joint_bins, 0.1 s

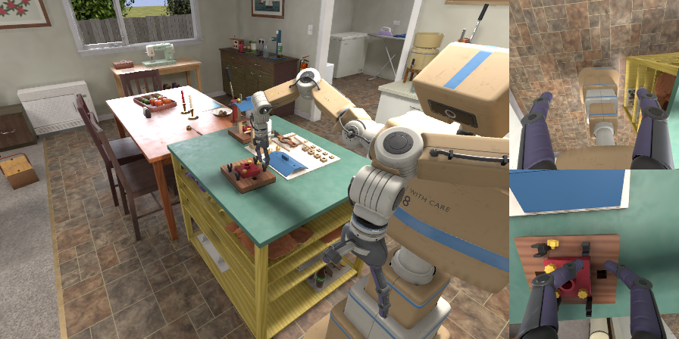R joints 17 114 -50 83 -63 26 -10, 141 -698 100, -7 0 -100, 10 100 -1, 30, tips 0 -24 146, 0 23 146. L joints 135 -12 -120 68 -70 54 -103, 408 41 264, 0 0 -100, 0 -100 0, 126, tips 0 75 146, 0 -74 147. Torso joints 484. Base. Camera 764 242 768, -44 -72 -53, -85 53 -2

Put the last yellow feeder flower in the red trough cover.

154 144 102 146 143 125 131 63 128 128 128 128 128 128 128 128 128 128 128 128 128 255 128 128 128 128 128 128 128 128 128 128
